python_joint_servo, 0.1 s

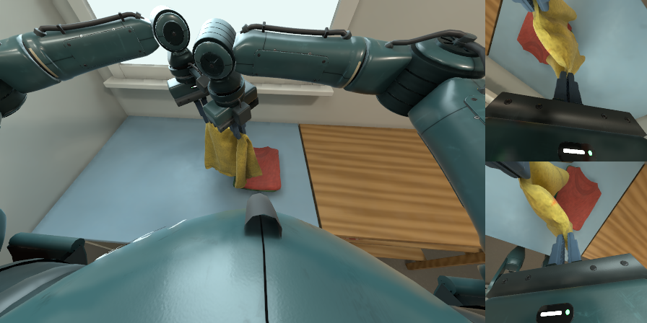R joints 97 3 -87 92 84 -100 43, 430 44 323, 21 -13 -97, 68 -70 24, 8. L joints 98 41 -90 98 98 -85 -95, 486 143 324, 6 -16 -99, -46 87 -17, 2. Torso joints 495. Base. Head 5 52. Camera 104 7 615, 61 5 -79, 9 -100 0
right.servo_j([1.689, 0.059, -1.523, 1.600, 1.470, -1.749, 0.742])
right.gripper.move(0.008)
left.servo_j([1.705, 0.715, -1.563, 1.713, 1.715, -1.483, -1.653])
left.gripper.move(0.002)
torso.move(0.495)
base.move(0.000, 0.000, 0.000)
head.move(0.088, 0.907)

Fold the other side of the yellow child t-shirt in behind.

right.servo_j([1.696, 0.121, -1.541, 1.600, 1.430, -1.707, 0.575])
left.servo_j([1.696, 0.700, -1.554, 1.664, 1.692, -1.442, -1.553])
left.gripper.move(0.000)
